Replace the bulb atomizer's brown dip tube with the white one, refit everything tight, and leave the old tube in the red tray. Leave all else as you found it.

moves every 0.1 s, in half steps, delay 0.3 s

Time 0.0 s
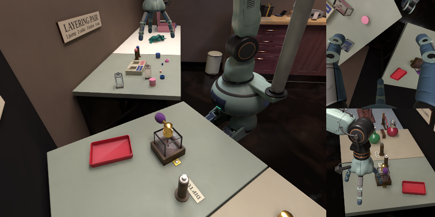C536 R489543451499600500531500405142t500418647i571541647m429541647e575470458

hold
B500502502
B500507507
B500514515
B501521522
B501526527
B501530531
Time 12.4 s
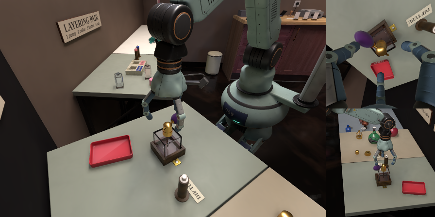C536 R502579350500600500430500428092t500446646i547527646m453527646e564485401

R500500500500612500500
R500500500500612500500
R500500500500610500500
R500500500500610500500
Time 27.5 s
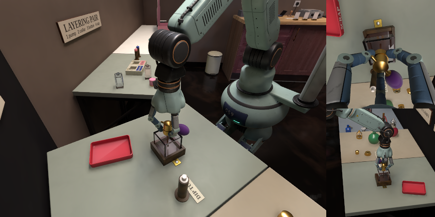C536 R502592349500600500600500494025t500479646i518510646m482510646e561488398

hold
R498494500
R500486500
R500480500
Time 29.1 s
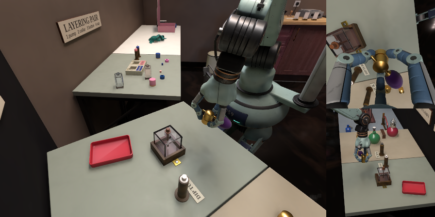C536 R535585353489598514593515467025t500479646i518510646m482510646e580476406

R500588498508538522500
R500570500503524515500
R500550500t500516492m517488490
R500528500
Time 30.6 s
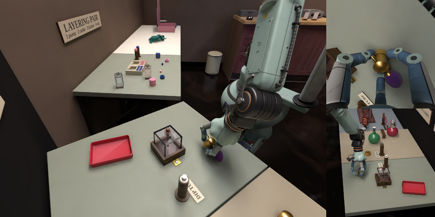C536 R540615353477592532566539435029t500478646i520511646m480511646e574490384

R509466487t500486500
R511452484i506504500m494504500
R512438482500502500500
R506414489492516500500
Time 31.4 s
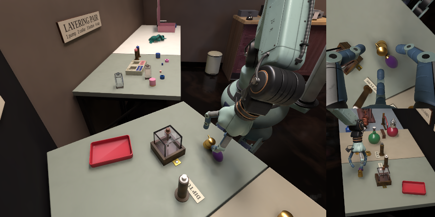C536 R542598349478593531562537431069t500457646i536521646m463522646e579483392

R375500502469570494500
R384510501473568491500
R400508502477562491500
R428506502485542495500
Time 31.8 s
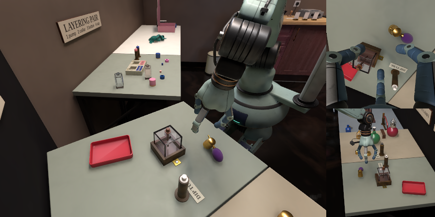C536 R523584349491599514519515403069t500457646i537521646m463522646e573481401

R455506501492520498500
R478504500
hold
hold
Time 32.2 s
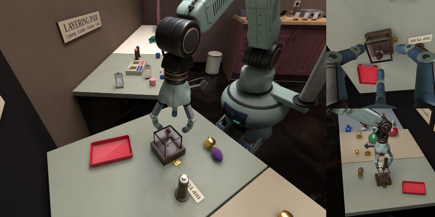C536 R504586350500600501481501402069t500457646i537521646m463522646e563486400

hold
R502510498498500500500t500511500i490494500m510494500
R502520498
R500522500t500511500i490494500m510494500
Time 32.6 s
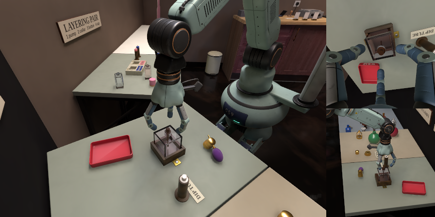C536 R502586350500600500480500402069t500457646i537521646m463522646e562487400

R500520500t500511500i490494500m510494500
R500514500t500511500i490494500m510494500
R500508500t500511500i490494500m510494500
Rt500503500i498499500m502498500
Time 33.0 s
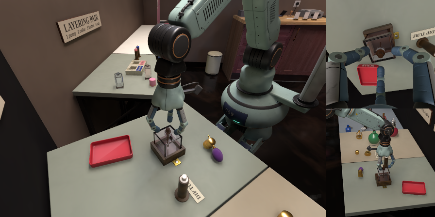C536 R502590349500600500480500402046t500469646i527516646m473516646e561488399

Rt500505498i493496497m507496497
Rt500504500i496498500m504498500
Rt500503501i497498501
Rt500502501i499499501
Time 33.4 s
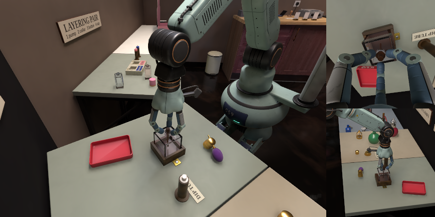C536 R502592349500600500480500402025t500480646i518510646m482510646e561488399

Rt500503499i495497498m505497498
Rt500502500i498499500m502499500
Rt500504500i497498500m503498500
Ri498499501m502499501
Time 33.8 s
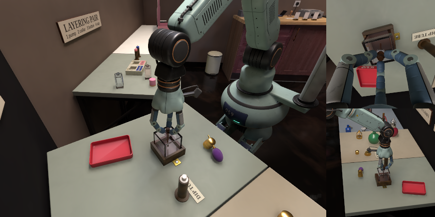C536 R502592349500600500480500402017t500484646i514508647m486508646e561488399

Rt500504500i496498500m503498500
Rt500502499i496498498m504498498
R500502500t500509495i489493493m511493493
Rt500515491i482489487m519489487
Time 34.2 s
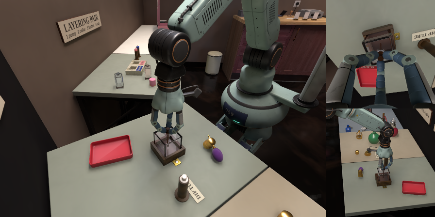C536 R502591349500600500480500402009t500487647i511506647m489507647e561488399

R500500500500492500500t500516491i480488486m520489486
R500500500500474500500
R500498500500450500500t500514492
R500498500500422500500
R500498500500402500500
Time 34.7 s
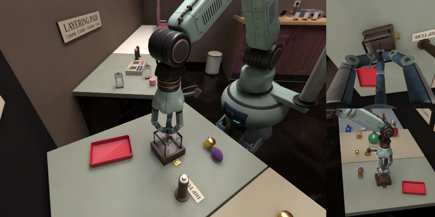C536 R502592349500600499485499401007t500489645i510506646m489506646e561488399

R500496500500396500500
R500496500500396500500
R500496500500398500500
R500494500500412500500
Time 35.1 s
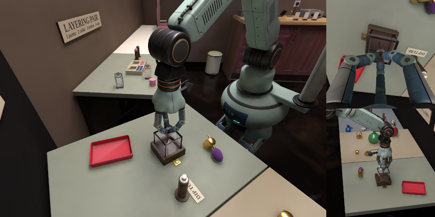C536 R502591349500600500536500407007t500489645i510506646m489506646e561488399

R500492500500436500500
R500492500500460500500
R500496500500482500500
R500500500
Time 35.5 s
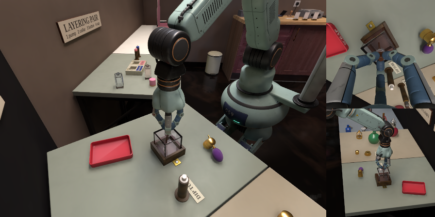C536 R502590349500600500592500460007t500489645i510506646m490506646e561488399

hold
hold
R502472500t500512494i481489487m520490487
R500442500t500511494i483490488m518492488
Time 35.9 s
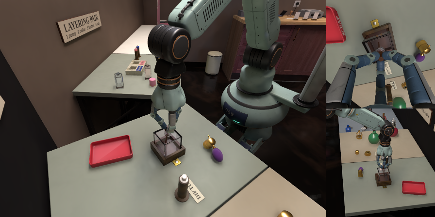C536 R502589349500600500596500472007t500489645i510506646m490506646e562488399

R500416500t500510495i484491489m517492489
R494404499t500509495i485491490m516493490
R467424493t500508496m515493491
R437458489502500502500i486492491
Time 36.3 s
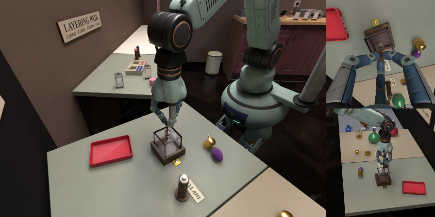C536 R502581349500600500596500471007t500489645i510506646m490506646e563486400

R418496484507504514500m514493491
R412526482517510528500t500508496
R420552482522514541500
R430568482525516550500
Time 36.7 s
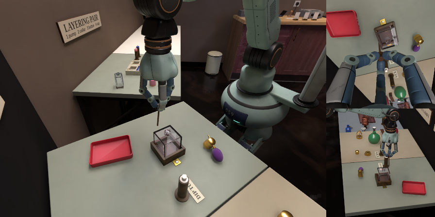C536 R490568347496600502595504470007t500489645i510506646m490506646e560489399

R436576483526516554500m514493492
R440582484526516556500t500507497
R446586485523514558500i486493492
R450590486521512557500
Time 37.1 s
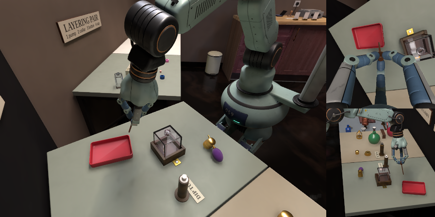C536 R473580345466591522584541464007t500489645i510506646m490506646e555499388

R464590487517508546500
R477584491512504533500
R489564496504502519500
R496546499
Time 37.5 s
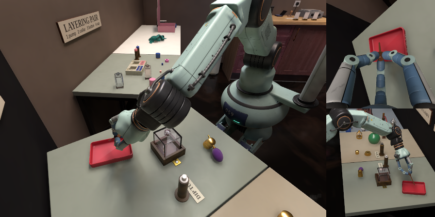C536 R463596343440570539561571465008t500488646i510506646m490506646e552511378

R498522500
R500508500
hold
hold
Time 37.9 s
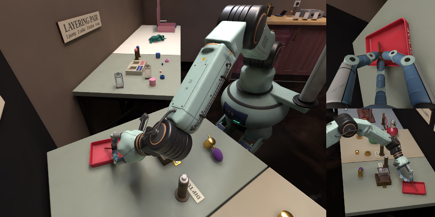C536 R460608342433561542552579467007t500489645i510506646m490506646e549523372

R500500500t500505498i490494494m510495494
Rt500502499i496498498m503498498
R500498500t500499500i501501500m499501500
Rt500497500i503502500m497502500
R500494500t500495500i504502500m496502500
R500488500t500490501i508504500m493504500
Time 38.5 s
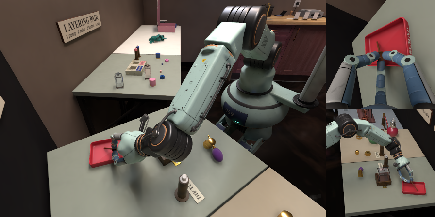C536 R460608342433561542552579467009t500488646i511507647m489507646e549523372

R505476497t500492501i506503500m494503500
R514466493
R523454488493502493500
R530444482485506485500
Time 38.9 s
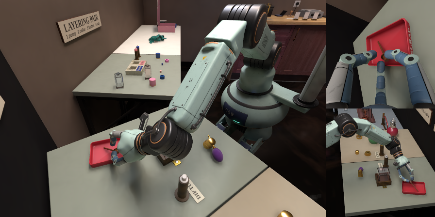C536 R461605342433561542552579467025t500479646i517511646m483511646e550521372

R547438471476508477500
R563440462467512469500
R574452454465514462500
R582472449465516460500
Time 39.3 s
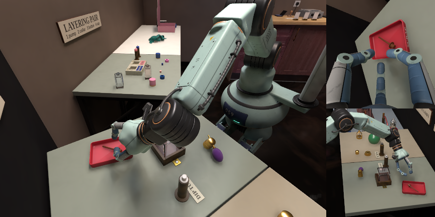C536 R468594337441572537558569457028t500478646i519511647m481511646e554512375

R584488445467516461500
R586498448467518459500
R586502448467518459500
R582506449471516460500
